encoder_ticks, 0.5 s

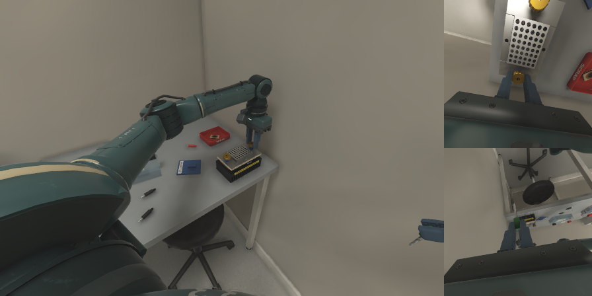R joints 112 70 -106 124 118 -49 -25, 409 -147 190, 21 67 -71, -95 32 2, 10. L joints 83 34 -75 64 80 -97 10, 588 260 94, 0 -1 -100, 32 95 -1, 25. Torso joints 315. Base. Head 36 37. Camera 100 51 458, 65 47 -60, 58 -81 0
3327,2840,847,3453,3386,1490,1763,10,2997,2436,1196,2778,2962,939,2164,25,315,0,0,2048,2454,2467

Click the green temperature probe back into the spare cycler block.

3327,2840,847,3454,3386,1490,1763,0,2991,2433,1206,2778,2951,932,2309,40,315,0,0,2048,2454,2467
